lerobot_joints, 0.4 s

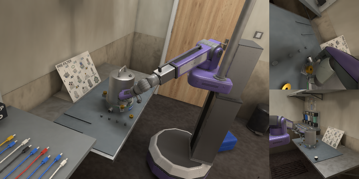R joints -47 71 101 -43 -56 51, 542 373 819, 6 -33 -94, 98 18 0, 24, tips 15 17 122, 15 77 123, 6 36 87, -8 32 79, -18 32 70. Torso joints 706. Base. Camera 324 1434 1555, 13 -86 -49, -97 -22 14
{"j1.pos": -47.3, "j2.pos": 70.7, "j3.pos": 101.5, "j4.pos": -43.4, "j5.pos": -56.5, "j6.pos": 50.6, "grip.pos": 26, "thumb_x.pos": 14.6, "thumb_y.pos": 17.3, "thumb_z.pos": 122.1, "index_x.pos": 15.4, "index_y.pos": 77.2, "index_z.pos": 122.8, "middle_x.pos": 6.2, "middle_y.pos": 36.2, "middle_z.pos": 86.7, "ring_x.pos": -8.4, "ring_y.pos": 31.8, "ring_z.pos": 78.6, "little_x.pos": -18.1, "little_y.pos": 32.2, "little_z.pos": 70.5, "t1.pos": 705.5, "forward.pos": 0.0, "left.pos": 0.0, "turn_left.pos": 0.0}

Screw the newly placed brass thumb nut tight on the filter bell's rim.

{"j1.pos": -48.1, "j2.pos": 72.1, "j3.pos": 113.9, "j4.pos": -39.3, "j5.pos": -64.7, "j6.pos": 85.6, "grip.pos": 26, "thumb_x.pos": 14.7, "thumb_y.pos": 18.1, "thumb_z.pos": 122.1, "index_x.pos": 15.2, "index_y.pos": 76.9, "index_z.pos": 122.7, "middle_x.pos": 6.6, "middle_y.pos": 35.9, "middle_z.pos": 86.6, "ring_x.pos": -8.4, "ring_y.pos": 31.7, "ring_z.pos": 78.2, "little_x.pos": -17.9, "little_y.pos": 32.3, "little_z.pos": 70.7, "t1.pos": 705.5, "forward.pos": -0.1, "left.pos": 0.0, "turn_left.pos": 0.0}
